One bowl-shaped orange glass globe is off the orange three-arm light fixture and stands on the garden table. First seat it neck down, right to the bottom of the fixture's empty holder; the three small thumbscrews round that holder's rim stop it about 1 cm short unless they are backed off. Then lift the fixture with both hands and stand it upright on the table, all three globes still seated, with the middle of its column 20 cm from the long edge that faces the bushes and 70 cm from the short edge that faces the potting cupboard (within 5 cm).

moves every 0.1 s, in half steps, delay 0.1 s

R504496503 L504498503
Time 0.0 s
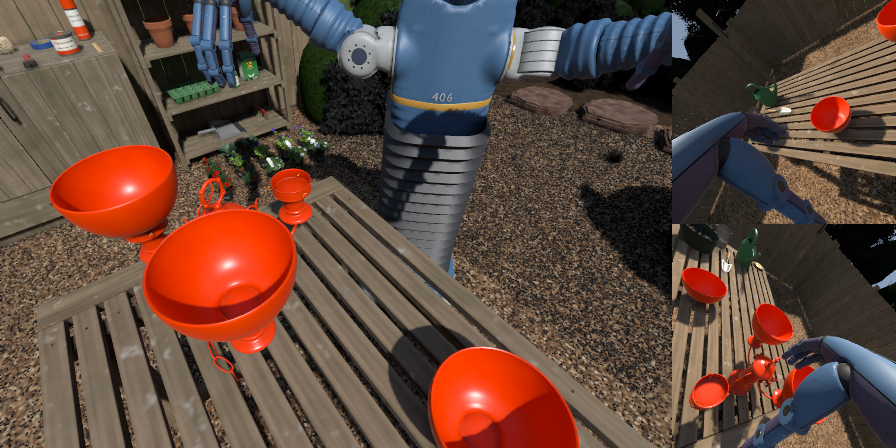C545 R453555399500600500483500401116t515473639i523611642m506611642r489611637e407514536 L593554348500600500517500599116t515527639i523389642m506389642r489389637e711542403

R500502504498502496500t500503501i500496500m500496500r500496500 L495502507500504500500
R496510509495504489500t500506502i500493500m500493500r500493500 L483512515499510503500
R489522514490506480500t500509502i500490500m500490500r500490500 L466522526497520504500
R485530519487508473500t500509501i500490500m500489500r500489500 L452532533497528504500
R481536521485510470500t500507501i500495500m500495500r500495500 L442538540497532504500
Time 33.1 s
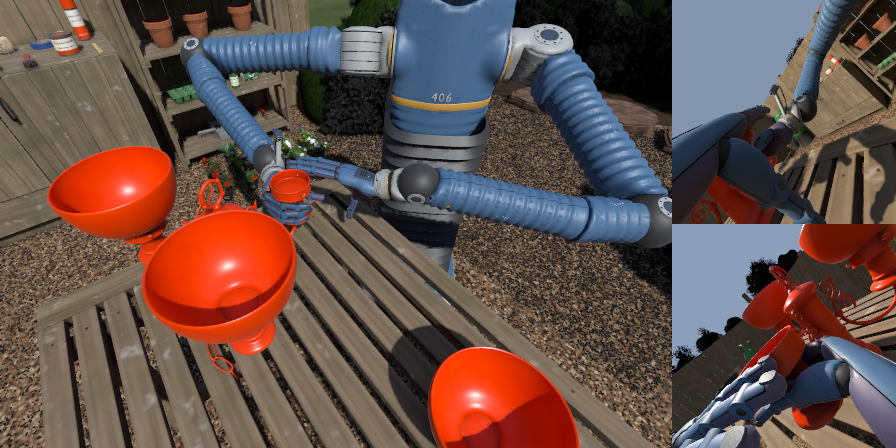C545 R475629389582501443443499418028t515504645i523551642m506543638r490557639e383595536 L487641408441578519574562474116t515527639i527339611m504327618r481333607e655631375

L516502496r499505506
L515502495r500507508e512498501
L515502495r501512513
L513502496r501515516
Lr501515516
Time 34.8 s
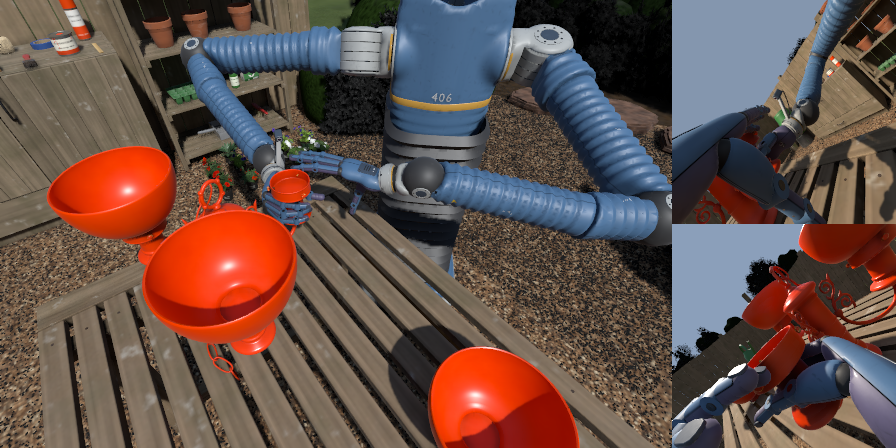C545 R475629390582501443443499418028t515503645i524551642m506543638r490557640e383595536 L486637410441578520574562475116t515527639i527339611m504327618r484346621e653628374

L463500516r502486484
L484498508r498490489
Lr496498498
Lr496503504
hold
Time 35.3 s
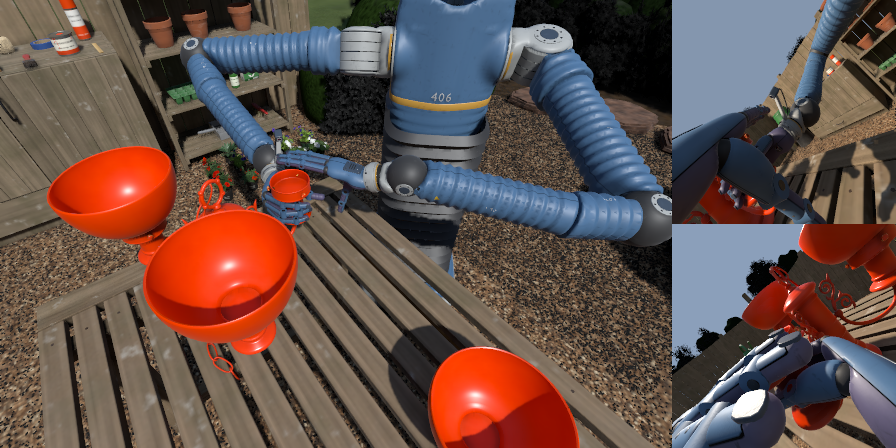C545 R475629390582501443443499418028t515503645i524551642m506543638r489557640e383595536 L481638412442579520575562475116t515527639i527339611m504327618r482335610e648627373

hold
L513480503498496496500
L525462501496490493500
L535442503494484487500
L537436506494480483500
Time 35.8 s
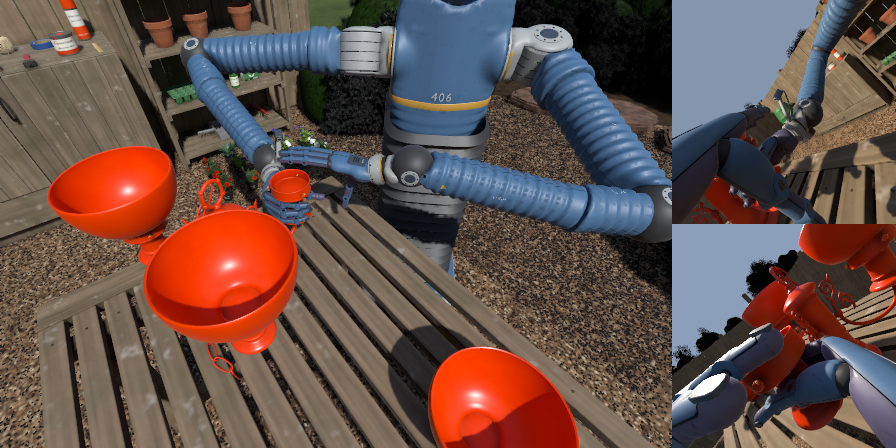C545 R475629390582501443443499418028t515503645i524551642m506543638r489557640e383595536 L485632411445582515579557479116t515527639i527339611m504327618r481337612e651620371

L522438513496476479500
L505446520497472477500
L495452525498470474500
L489452528498470474500
L488454526498470474500
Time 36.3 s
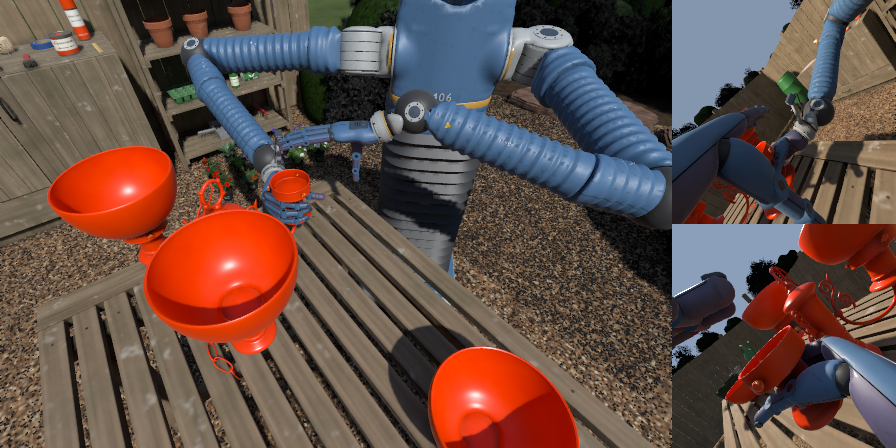C545 R475629390582501443443499418028t515503645i524551642m506543638r489557640e383595536 L487619415462592501592538499116t515527639i527339611m504327618r481337612e640606368

L487456524496468475500
L488456526496468475500
L486456525498470474500
L482458522501470475500
L478462518504470476500
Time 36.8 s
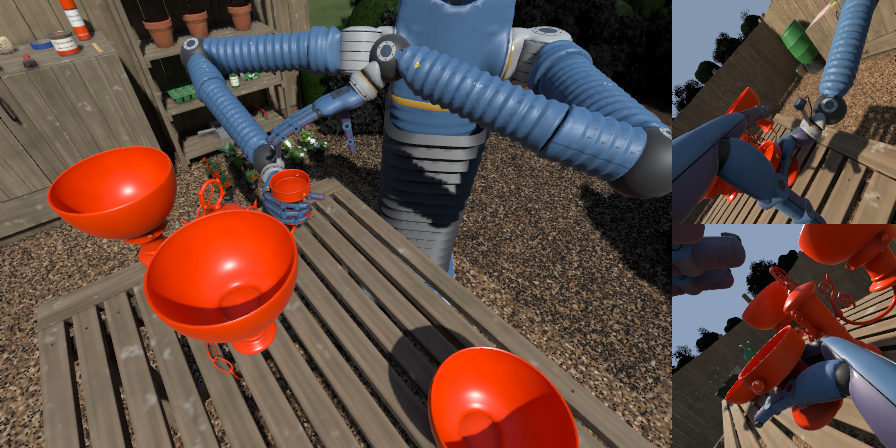C545 R475629390582501443443499418028t515503645i524551642m506543638r489557640e383595536 L484609421485599493595516526116t515527639i527339611m504327618r481337612e619584367

L470466513507470479500e419432518
Rt502512501i497489496r500494498 L466470508510470479500
L465472506513470480500
L463472507513470480500e433434527
Re499500498 L462472505513470482500e442400536
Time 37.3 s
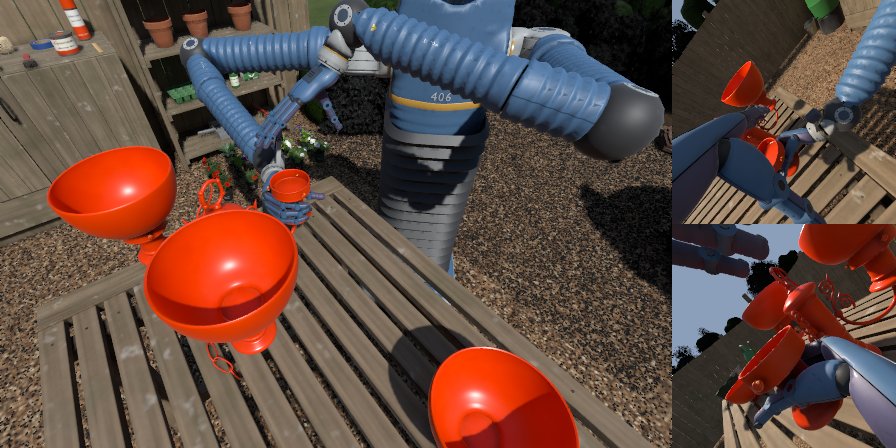C545 R475629390582501443443499418030t515502644i523551642m506543638r490556639e383594536 L476602423505600502585494552116t515527639i527339611m504327618r481337612e600568373

Rr499496499 L462470505513468482500e448382544
L464476504513468482500e447388551
L463470503513470482500e446390558
L463472503513470482500e448400562
L466474504512468483500e447412564
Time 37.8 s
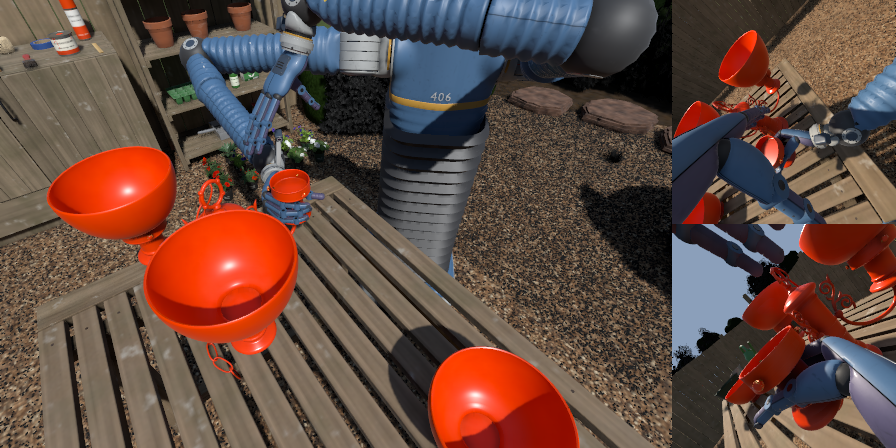C545 R475629390582500443443499418030t515502644i523551642m506543638r489556639e383595536 L468596425519597517567475569116t515527639i527339611m504327618r481337612e591543383

L465476502510468484500e443444555
L464480500511468486500e440480541
L466492495509466491500
L468500489504464496500
L468508485502462499500
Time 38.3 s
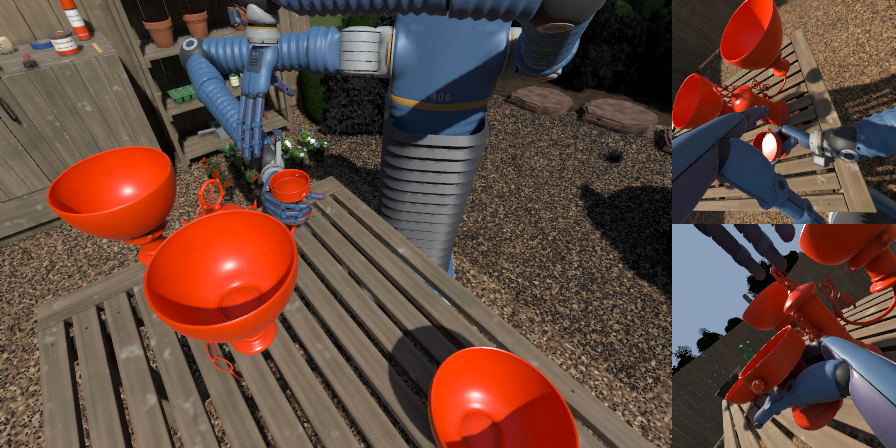C545 R475629390582501443443499418030t515502644i523551642m506543638r489556639e383595535 L457593424522592534537460584116t515527639i527339611m504327618r481337612e577531396

L469514482502462504500
L469518482500460504500e464532504
L470518479500460504500e462528508
L468518480500462504500
L469518482500462504500
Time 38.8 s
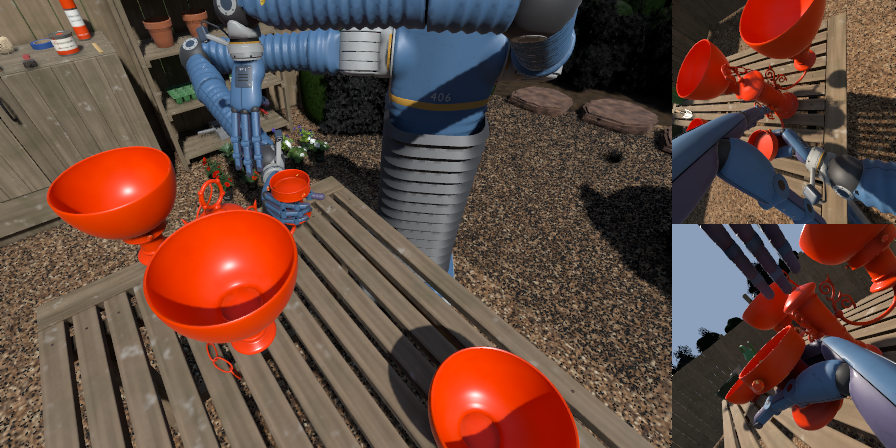C545 R475629390582501443443499418030t515502644i523551642m506543638r489556639e383595535 L447598419506591540506460591116t515527639i527339611m504327618r481337612e569535398

L470520481500462504500
L472524480500464504500e466540504
L484540481499472503500e470562490
L494554483499484503500
L500556487501492502500
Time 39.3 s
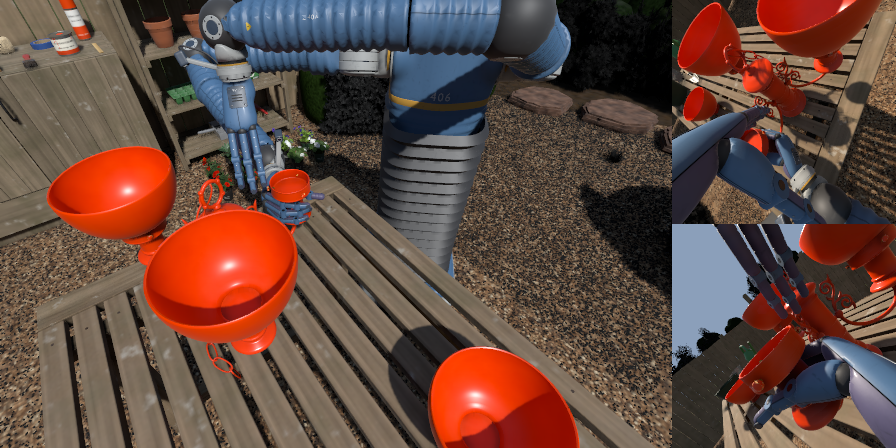C545 R475629390582501443443499418030t515502644i523551642m506543638r489556639e383595535 L441606414493591540483459590116t515527639i527339611m504327618r481337612e565542397

Rt500513502 L504544491
L505524497
L504506500
hold
hold
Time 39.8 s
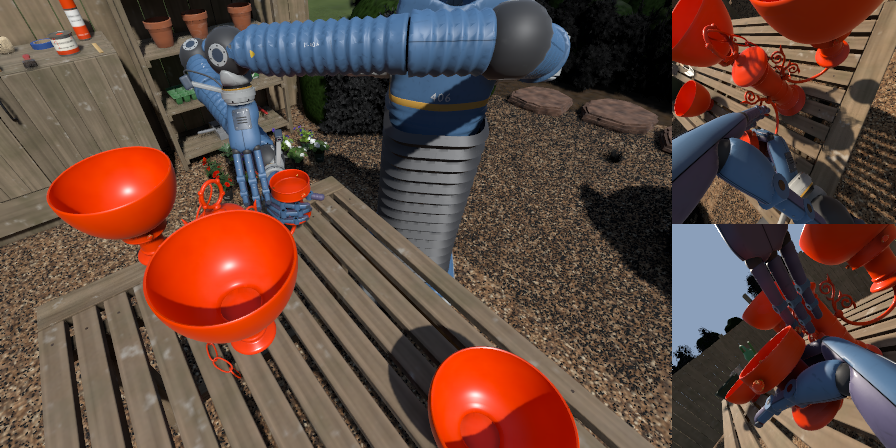C545 R475629390582501443443499418028t514503645i523551642m506543638r489556639e383595536 L441614412492591540481459589116t515527639i527339611m504327618r481337612e565548394

hold
hold
hold
hold
L504496503
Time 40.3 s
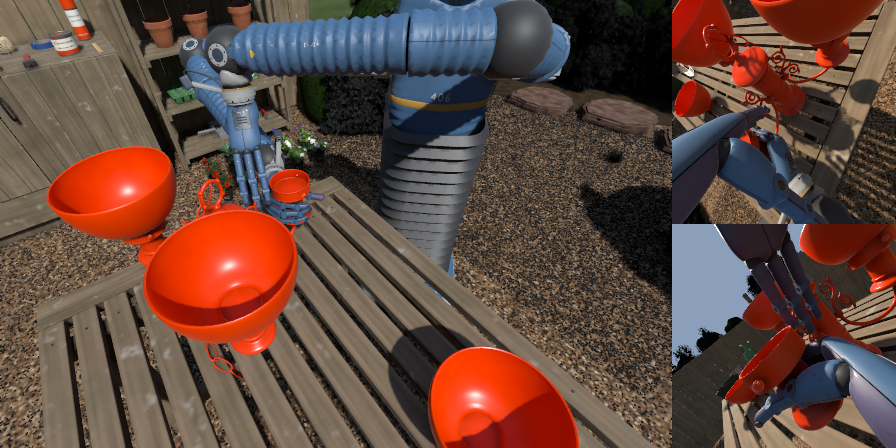C545 R475629390582501443443499418028t514503645i523551642m506543638r489556639e383595536 L441614412492591540482459589116t515527639i527339611m504327618r481337612e565548394

hold
hold
hold
L504510494
L505524488e490532494
L506528490e492546488
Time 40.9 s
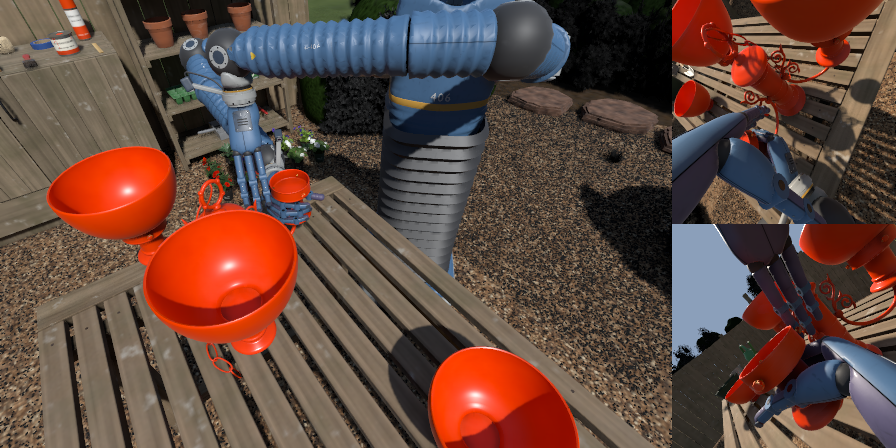C545 R475629390583501444444499417028t514503645i523551642m506543638r489556639e383595536 L441616412492591540482459589116t515527639i527339611m504327618r481337612e565549394

L505524497e488548490
L504516509e487532497
L502510517e488516504
L501502515e486508507
Lr500502502e487508506
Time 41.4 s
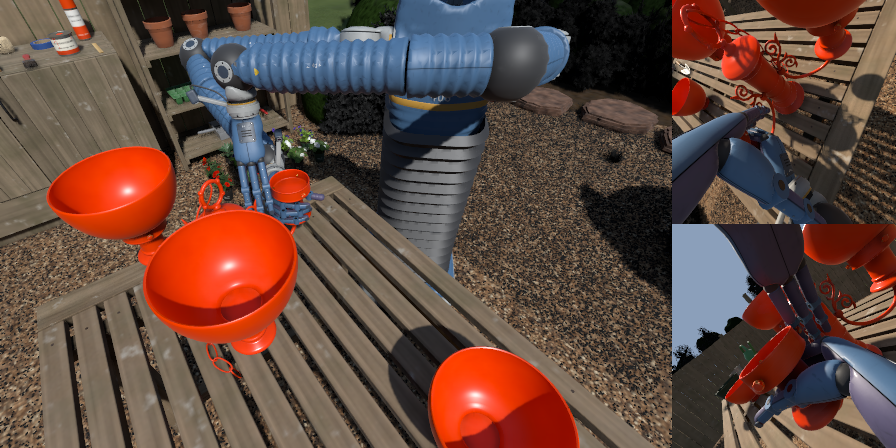C545 R475629390582501443443499418028t514503645i523551642m506543638r489556639e383595536 L441621412492591540482459589116t515527639i527339611m504327618r482335610e565556391

Lr500505505
L503498505r500506506
L503498505r500507507
hold
Lr499503505
L501496506r499504505
L501494511r499504505
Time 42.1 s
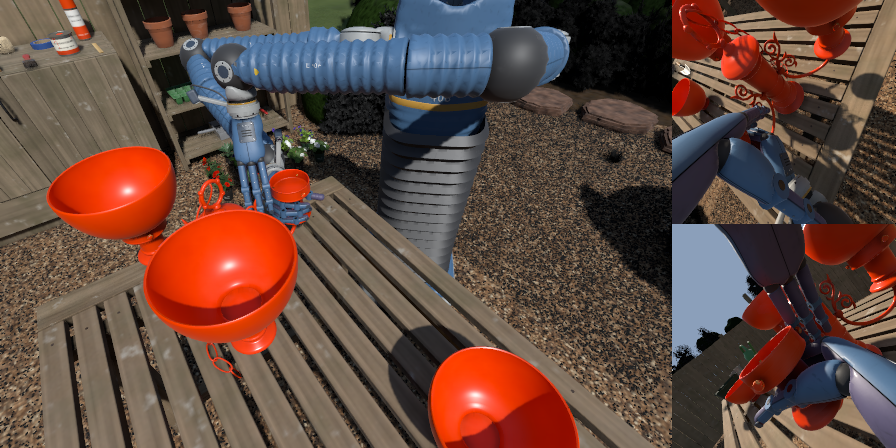C545 R475629390582501443443499418028t514503645i523551642m506543638r489556639e383595536 L442621412492591540482459590116t515527639i527339611m504327618r482337612e565556392

L499490516r499504505
L499486516
L500482518r500504505
L498482519r501504504
L498484519r501500500
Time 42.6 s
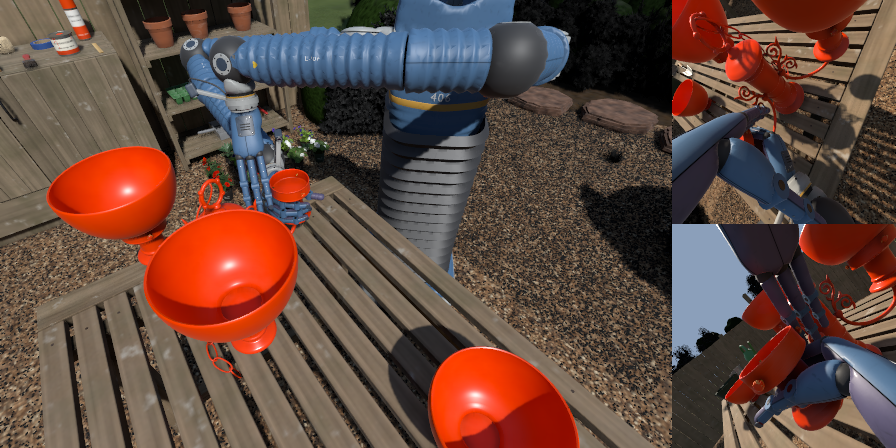C545 R475629390582501443443499418028t514503645i523551642m506543638r489556639e383595536 L441618414492592540482460590116t515527639i527339611m504327618r481335609e564554393

L500484518r501500500
L501482515r501504504
L501482515r500504505
L499484516r499507507
L499484516500500500500r498511512
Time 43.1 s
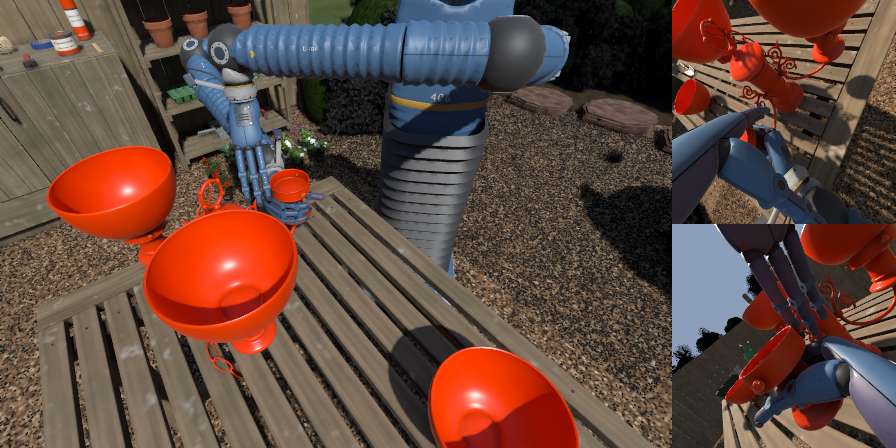C545 R475629390582501443443499418028t514503645i523551642m506543638r489556639e383595536 L441615417492591540482459590116t515527639i527339611m504327618r482333607e563553393

L499484507r498515516
L502486495r498513514
L504490485r499512513
L504496480r501510511
L504500485r502506507
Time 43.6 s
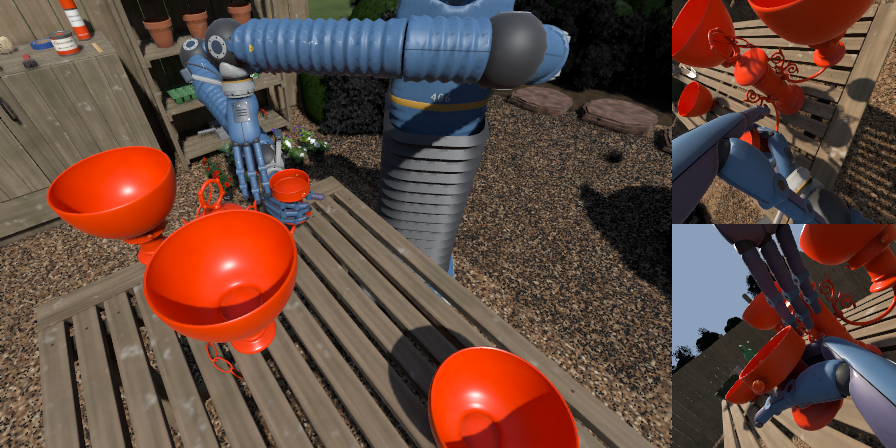C545 R475629390582501443443499418028t514503645i523551642m506543638r489556639e383595536 L441612414492592539482460590116t515527639i527339611m504327618r480343618e564552393

Lr504499500
Lr505492491
Lr505486484
L503496501r500492491
Lr497500499
